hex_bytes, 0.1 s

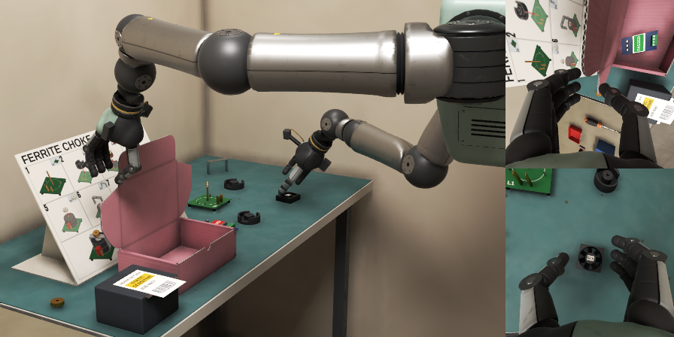R 97 634 2017, -49 79 37, 37 -19 91, 65, tips 0 -42 145, 23 41 147, 0 40 147, -23 41 147. L -286 443 1481, -29 91 29, 82 40 -41, 28, tips 0 23 145, 23 -22 147, 0 -22 147, -23 -22 147. Base. Camera 1530, 0 28 96, 100 0 0

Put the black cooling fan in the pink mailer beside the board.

81582883E8008008007E18008118008007EF8008007EF8008007ED7FF800800800800800800C8A800800800800800800800800800800800800800800800
